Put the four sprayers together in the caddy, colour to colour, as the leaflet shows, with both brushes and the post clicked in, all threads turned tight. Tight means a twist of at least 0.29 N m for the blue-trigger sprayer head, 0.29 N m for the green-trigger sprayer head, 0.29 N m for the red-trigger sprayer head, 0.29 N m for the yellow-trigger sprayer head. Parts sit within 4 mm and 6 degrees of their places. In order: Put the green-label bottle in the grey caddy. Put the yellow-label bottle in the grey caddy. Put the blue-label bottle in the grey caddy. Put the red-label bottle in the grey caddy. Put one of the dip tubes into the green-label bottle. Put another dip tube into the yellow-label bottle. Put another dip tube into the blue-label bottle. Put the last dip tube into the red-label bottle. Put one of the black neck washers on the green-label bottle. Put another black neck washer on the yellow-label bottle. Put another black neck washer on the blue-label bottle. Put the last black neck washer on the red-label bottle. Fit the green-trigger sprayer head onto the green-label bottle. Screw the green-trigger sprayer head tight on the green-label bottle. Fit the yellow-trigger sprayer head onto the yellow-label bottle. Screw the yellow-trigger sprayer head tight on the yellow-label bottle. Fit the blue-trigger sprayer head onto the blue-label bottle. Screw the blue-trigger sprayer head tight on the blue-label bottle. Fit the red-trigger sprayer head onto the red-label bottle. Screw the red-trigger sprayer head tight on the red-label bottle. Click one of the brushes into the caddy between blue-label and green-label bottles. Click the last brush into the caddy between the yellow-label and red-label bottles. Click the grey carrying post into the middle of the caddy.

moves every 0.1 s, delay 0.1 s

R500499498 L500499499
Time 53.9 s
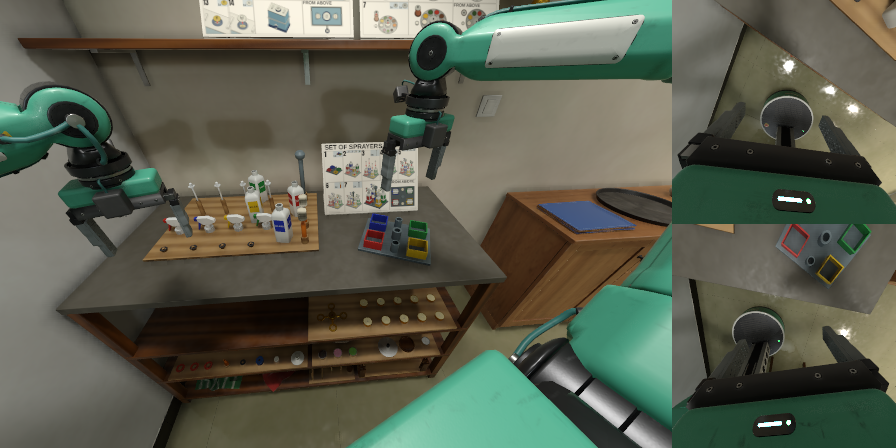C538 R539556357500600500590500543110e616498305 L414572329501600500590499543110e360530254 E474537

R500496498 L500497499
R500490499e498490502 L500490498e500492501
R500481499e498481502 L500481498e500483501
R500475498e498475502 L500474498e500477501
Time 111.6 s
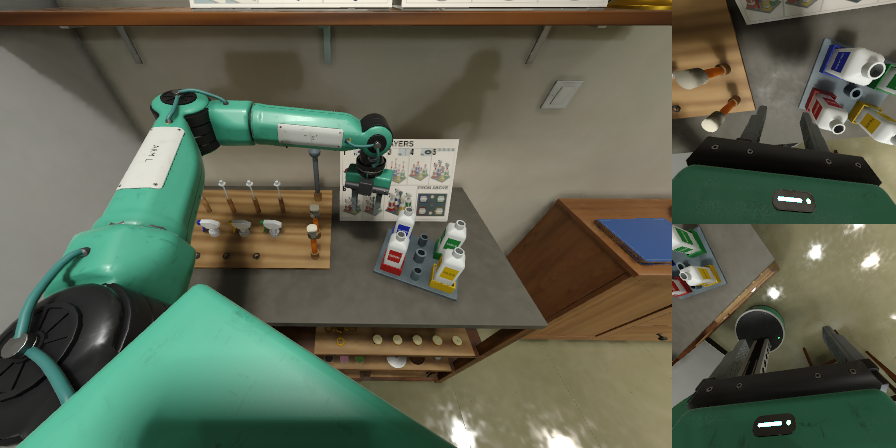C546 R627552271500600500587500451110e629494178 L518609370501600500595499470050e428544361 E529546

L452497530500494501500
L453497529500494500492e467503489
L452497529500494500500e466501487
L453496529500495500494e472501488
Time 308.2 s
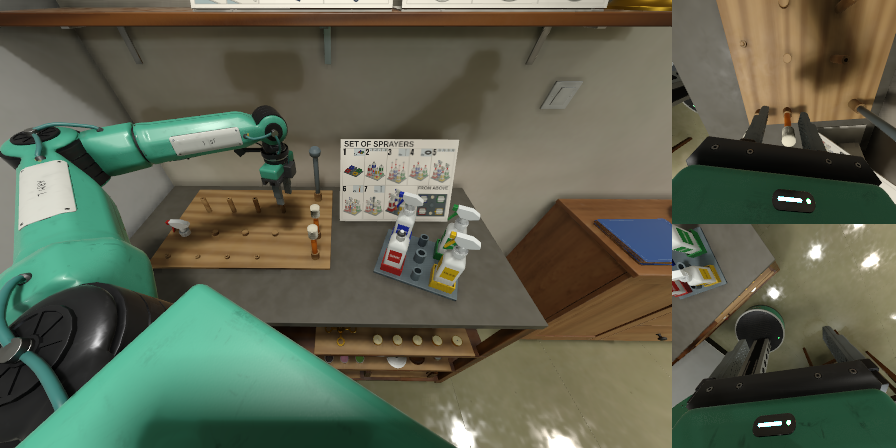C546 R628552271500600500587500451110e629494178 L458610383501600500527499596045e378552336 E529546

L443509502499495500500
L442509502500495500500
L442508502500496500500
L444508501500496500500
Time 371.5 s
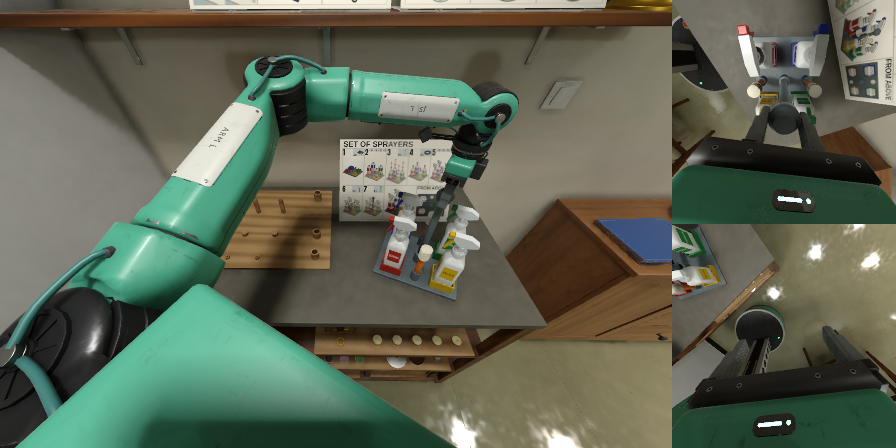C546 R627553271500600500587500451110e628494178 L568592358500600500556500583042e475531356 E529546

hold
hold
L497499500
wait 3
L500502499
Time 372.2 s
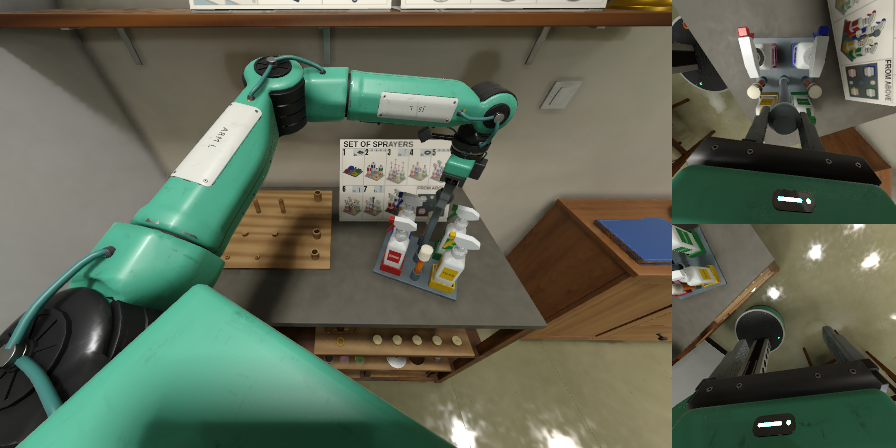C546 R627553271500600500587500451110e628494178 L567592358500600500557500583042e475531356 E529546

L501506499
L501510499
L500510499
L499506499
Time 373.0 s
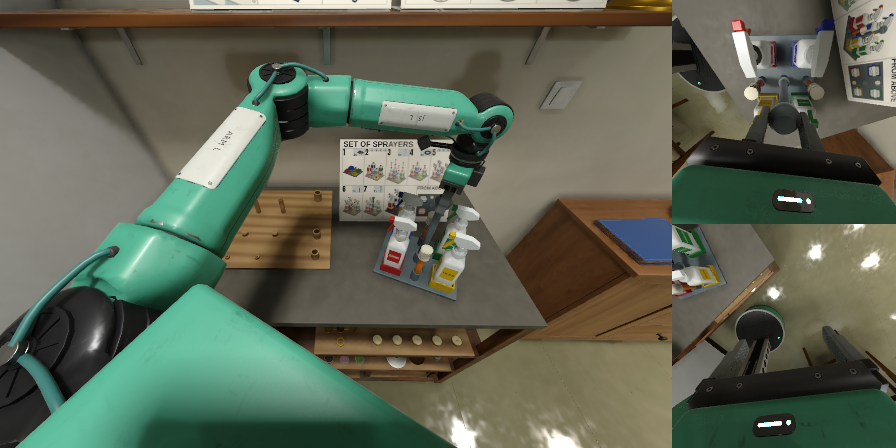C546 R627553271500600500587500451110e628494178 L568597358500600500557500583042e476533357 E529546

L498521500
L498515500
L498512499
L498513499
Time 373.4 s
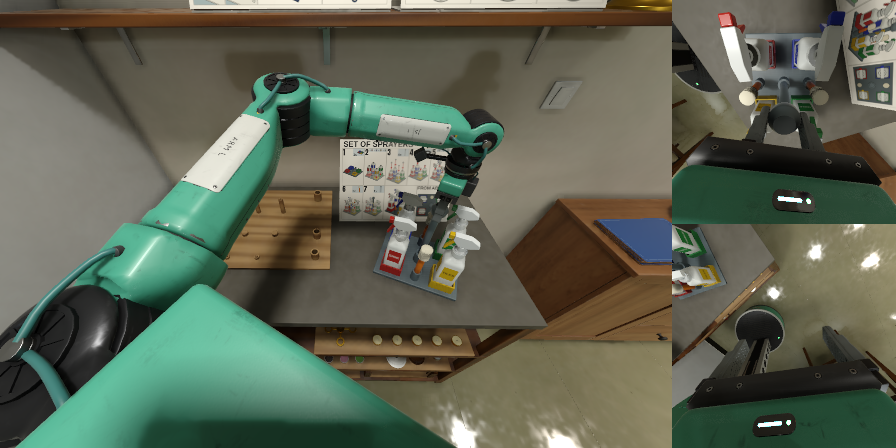C546 R627553271500600500587500451110e628494178 L568604358500600500556500583042e476537358 E529546

L498513501
hold
hold
L498513500
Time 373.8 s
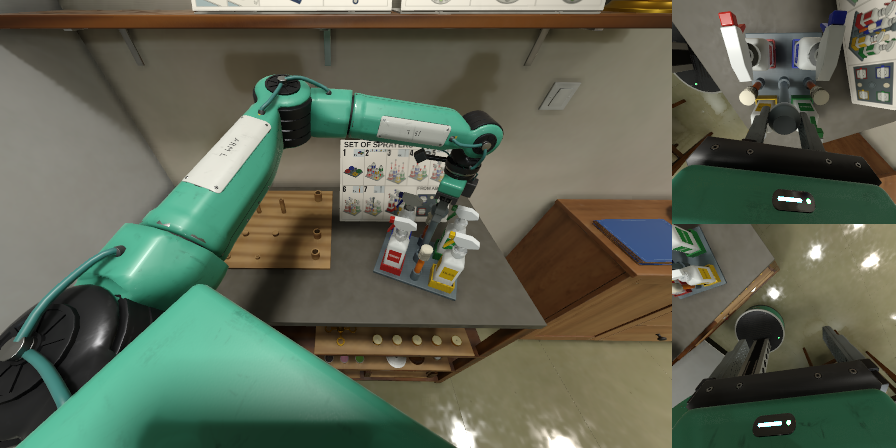C546 R628553271500600500587500451110e629494179 L569604359500600500556500583042e477538358 E529546

L498512500
L498504500
L498497500
L498495500
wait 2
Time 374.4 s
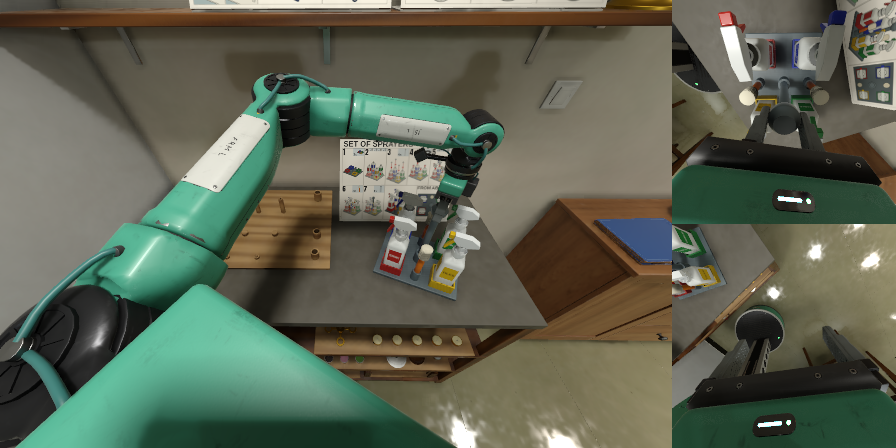C546 R627553271500600500587500451110e628494178 L568604358500600500556500583042e476537357 E529546

hold
L498497500
L498498500
L498499500
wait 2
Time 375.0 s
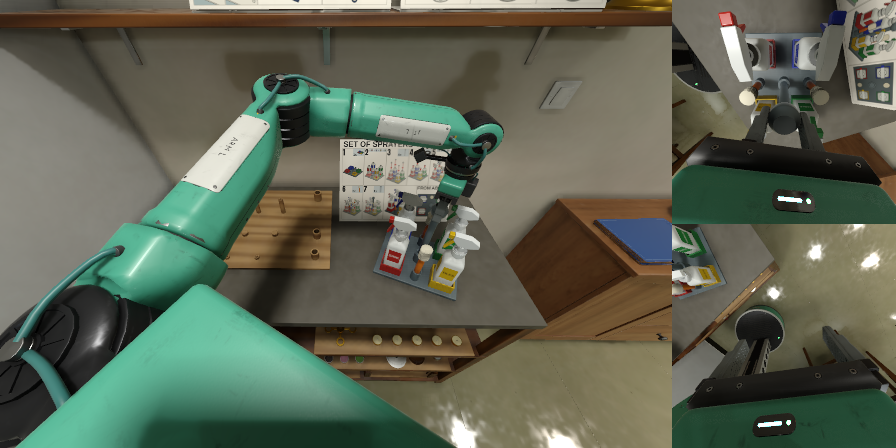C546 R627552271500600500587500451110e628494178 L568604358500600500556500583042e476537358 E529546

L498499500500500500524
hold
hold
hold
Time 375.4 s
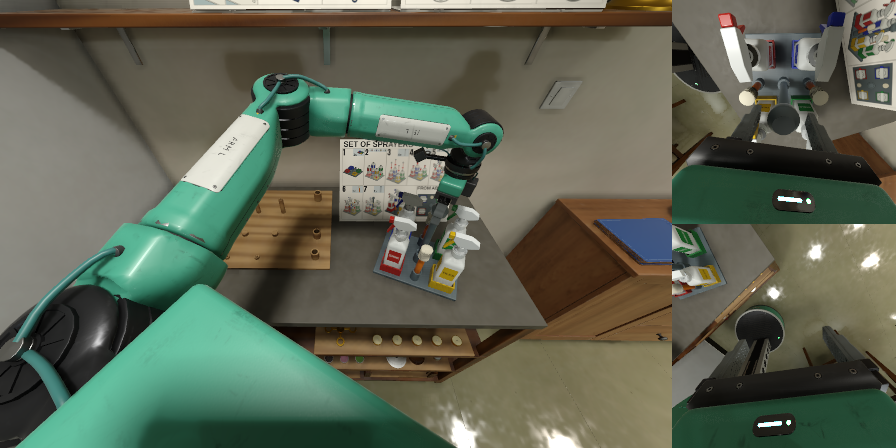C546 R627553271500600500587500451110e628494178 L568604358500600500556500583066e476537358 E529546

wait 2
L498485499
L498471498500500500507
L495460492
L489460483500500500516e493476495
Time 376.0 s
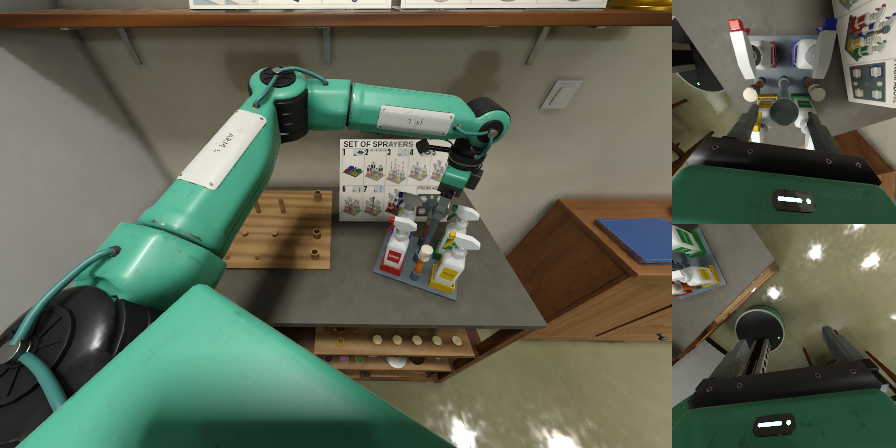C546 R627553271500600500587500451110e628494177 L568596357500600500556500583073e475535357 E529546

L482472470
L476487459500500500514
L474496456
L476498460500500500507
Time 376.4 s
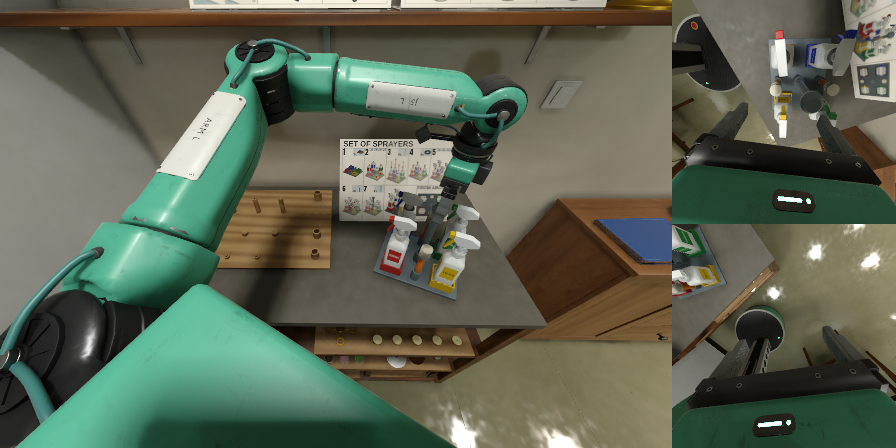C546 R627552271500600500587500451110e628494178 L561586344500600501557499582103e470526356 E529546

L481499467
L486499476
L492499487
hold
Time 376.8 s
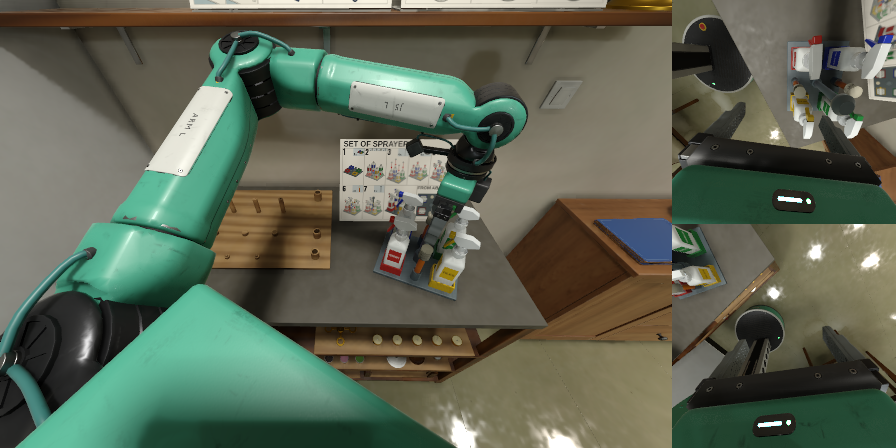C546 R627552271500600500587500451110e629494178 L554586332500600501557499582110e465524356 E529546

hold
hold
L499499499
hold
L500499499
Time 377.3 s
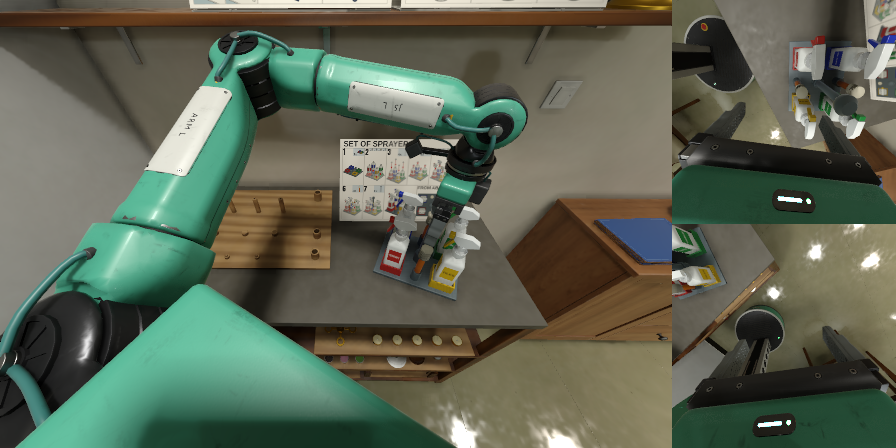C546 R627552271500600500587500451110e628494178 L554586332500600500557500583110e465524356 E529546

hold
L499499499
hold
hold
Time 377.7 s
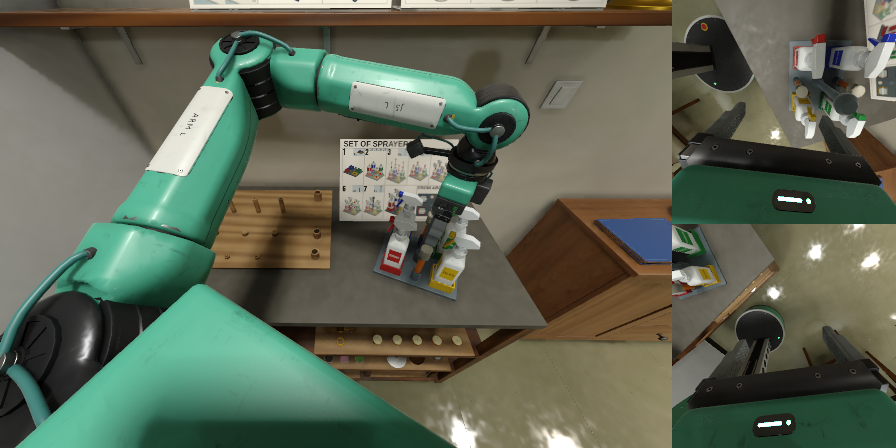C546 R627552271500600500587500451110e628494178 L554586332500600500557500583110e465523356 E529546

hold
hold
hold
hold
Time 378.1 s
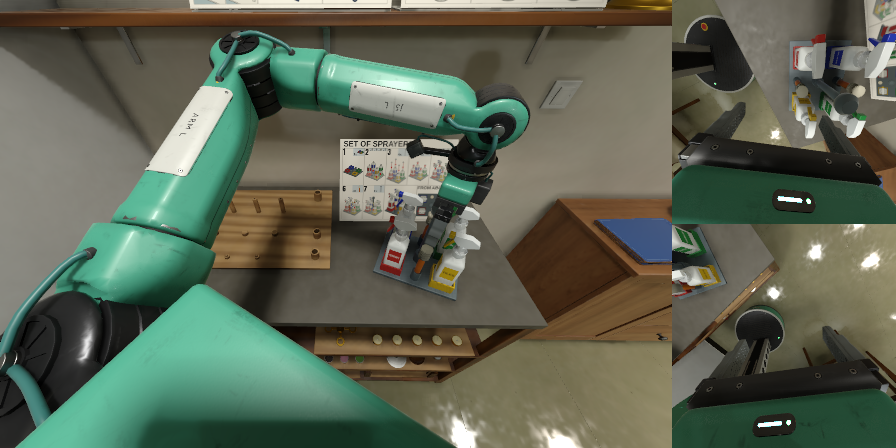C546 R627552271500600500587500451110e628494178 L554586332500600500557500582110e465523356 E529546

hold
hold
hold
hold
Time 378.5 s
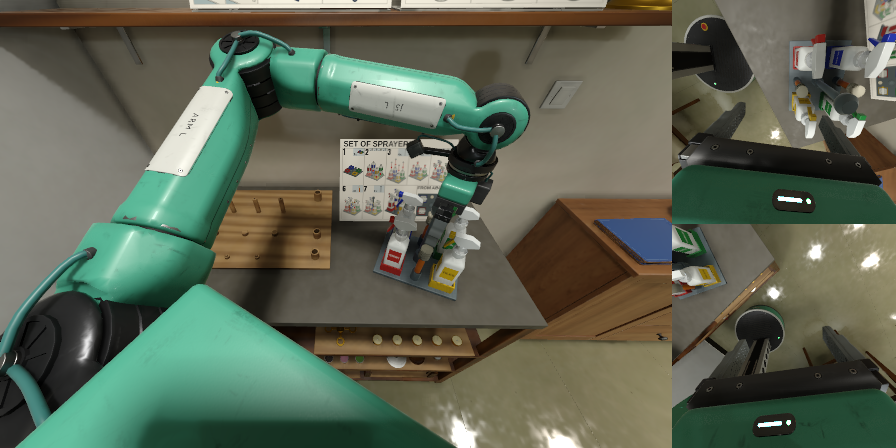C546 R627552271500600500587500451110e628494178 L554586332500600500557500582110e465523356 E529546

done
